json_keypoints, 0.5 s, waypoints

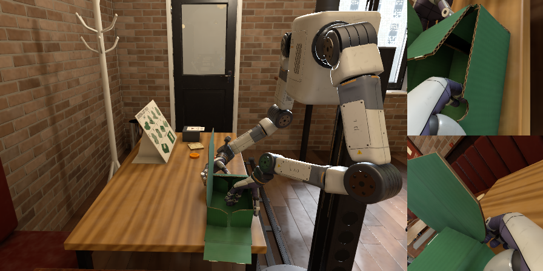R 376 -78 870, -29 93 -23, 95 31 7, 85, tips 15 -3 125, 21 96 125, 4 96 125, -13 97 122, -28 97 106. L 283 70 821, 13 26 -96, -66 75 12, 96, tips 16 8 123, 21 -108 123, 4 -106 125, -12 -106 122, -29 -104 102. Base. Camera 416 941 1413, 2 -94 -33, -100 -2 0
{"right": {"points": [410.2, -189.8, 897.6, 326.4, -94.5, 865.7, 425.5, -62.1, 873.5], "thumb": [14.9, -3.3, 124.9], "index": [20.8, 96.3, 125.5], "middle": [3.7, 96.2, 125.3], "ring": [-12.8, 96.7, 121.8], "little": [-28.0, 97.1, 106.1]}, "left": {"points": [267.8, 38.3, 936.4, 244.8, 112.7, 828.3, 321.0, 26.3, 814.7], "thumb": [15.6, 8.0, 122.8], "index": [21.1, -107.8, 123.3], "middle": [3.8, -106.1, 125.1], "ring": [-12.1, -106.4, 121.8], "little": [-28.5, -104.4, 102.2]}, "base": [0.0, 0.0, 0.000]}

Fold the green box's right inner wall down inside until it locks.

{"right": {"points": [367.5, -202.2, 894.2, 334.8, -83.4, 865.7, 414.6, -88.1, 866.5], "thumb": [15.1, 12.1, 125.6], "index": [20.8, 86.5, 126.5], "middle": [3.7, 91.7, 125.3], "ring": [-12.8, 96.0, 121.8], "little": [-28.0, 96.1, 106.1]}, "left": {"points": [270.1, 37.5, 916.1, 240.4, 118.5, 814.5, 312.8, 31.2, 790.0], "thumb": [15.4, 8.0, 122.9], "index": [22.0, -110.9, 121.3], "middle": [15.8, -115.1, 125.1], "ring": [-12.0, -106.6, 121.7], "little": [-28.4, -104.6, 102.4]}, "base": [0.1, 0.3, 0.000]}
